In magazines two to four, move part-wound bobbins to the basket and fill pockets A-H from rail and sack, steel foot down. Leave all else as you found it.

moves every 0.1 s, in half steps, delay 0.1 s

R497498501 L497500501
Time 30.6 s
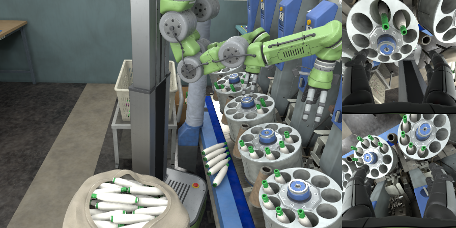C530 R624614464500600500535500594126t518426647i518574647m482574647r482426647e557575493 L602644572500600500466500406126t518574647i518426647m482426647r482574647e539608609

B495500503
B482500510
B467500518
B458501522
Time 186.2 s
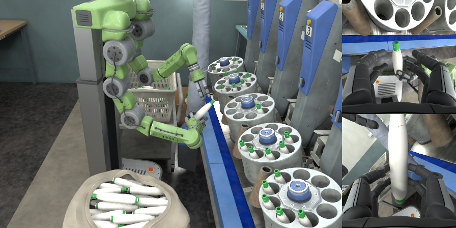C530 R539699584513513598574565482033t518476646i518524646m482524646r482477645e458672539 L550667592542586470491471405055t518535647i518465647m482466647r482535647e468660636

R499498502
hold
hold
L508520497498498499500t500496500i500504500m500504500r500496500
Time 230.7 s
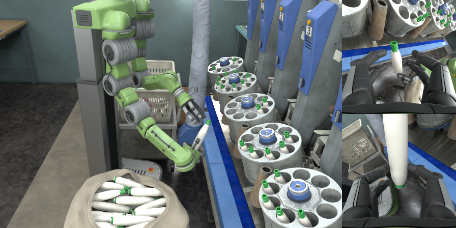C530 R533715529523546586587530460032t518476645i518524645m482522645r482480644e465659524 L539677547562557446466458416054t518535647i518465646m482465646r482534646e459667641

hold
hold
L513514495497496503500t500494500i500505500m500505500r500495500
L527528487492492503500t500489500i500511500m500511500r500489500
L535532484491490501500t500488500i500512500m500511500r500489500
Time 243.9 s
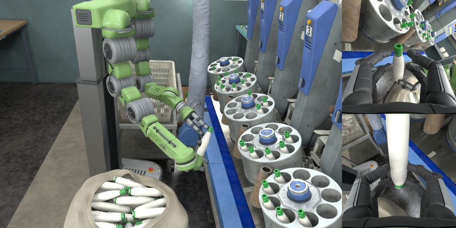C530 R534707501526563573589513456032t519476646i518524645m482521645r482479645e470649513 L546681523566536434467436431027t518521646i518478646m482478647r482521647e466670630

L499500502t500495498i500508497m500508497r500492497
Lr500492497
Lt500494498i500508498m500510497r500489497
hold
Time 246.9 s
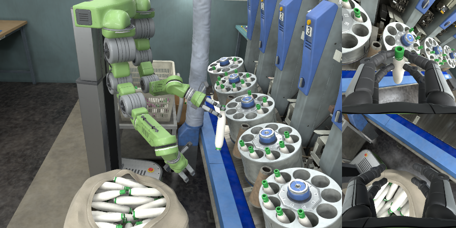C530 R514697471526587543563518425058t519464646i518537646m482537646r482463647e461642513 L563654534590534472488458410013t518515645i518486645m482482646r482517646e474662614

R453502468483526521500 L524426536515470489500
R452504469483526519500 L523424538515470489500
R451502473483524519500 L522424537516472487500
R452500476483526519500 L523424538516470487500
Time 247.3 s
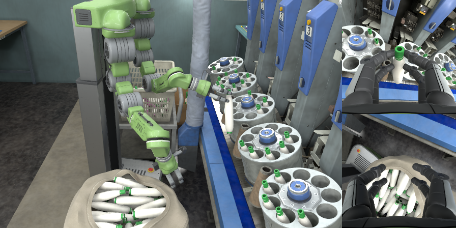C530 R503698463520594527545516412058t519464646i518537646m482537646r482463647e458643516 L569638542596527496505469405013t518515645i518486645m482482646r482517646e478656605

R453500478483526519500 L525426539516470487500
R452500480483526519500 L529432540516472487500
R452498485482526518500 L535440540515472489500
R455496494482526518500 L543458542517470490500
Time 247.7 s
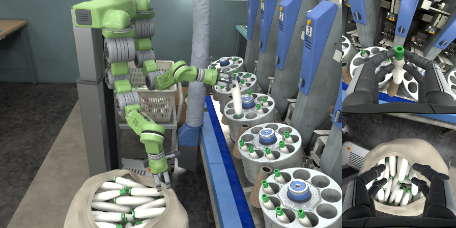C530 R492699458510599511524509403058t519464646i518537646m482537646r482463647e455645521 L576623551596518520524480405013t518515645i518486645m482482646r482517646e483649597

R457496504482524518500 L552484541519472491500
R469494507483518515500 L545498534514478493500
R485496505 L521500517
R495498502499502502500
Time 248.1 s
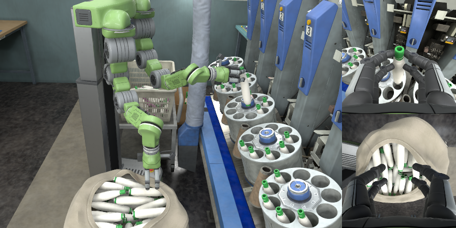C530 R486698458501600500510500401058t519464646i518537646m482537646r482463647e453646528 L585621557593510537538488408013t518515645i518486645m482482646r482517646e489645594

hold
hold
hold
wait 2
L497498503
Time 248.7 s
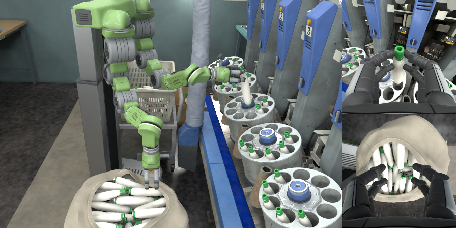C530 R486698458500600500510500401058t519464646i518537646m482537646r482463647e453646527 L585621557593510536537487408013t518515645i518486645m482482646r482517646e489645594

hold
hold
hold
R489532495498502504500 L511536505501500498500
R481568488498502506500 L526570506
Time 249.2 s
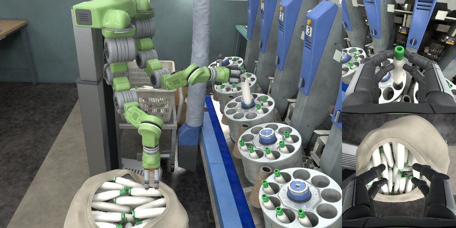C530 R485699458500600500510500400058t519464646i518537646m482537646r482463647e453647527 L585621557593510536537487408013t518515645i518486645m482482646r482517646e489646595

R483582489498502506500e500540494 L529578503e503514508
R488582493498500506500e502536496 L525572502e506514507
R491578496498500504500e500516500 L524576504e509520504
R491572501 L528576505
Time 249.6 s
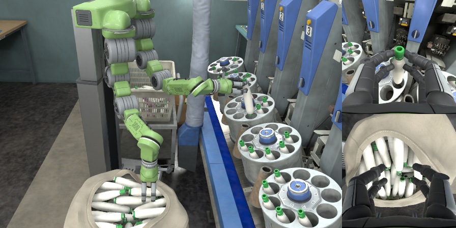C530 R482717456495600500509500400058t519464646i518537646m482537646r482463647e453654526 L591639558593510536537488408013t518515645i518486645m482482646r482517646e490651597

R495560502497500501500 L528580505
R497548501 L529584503
R497526501 L529580503
R497506501 L524572504
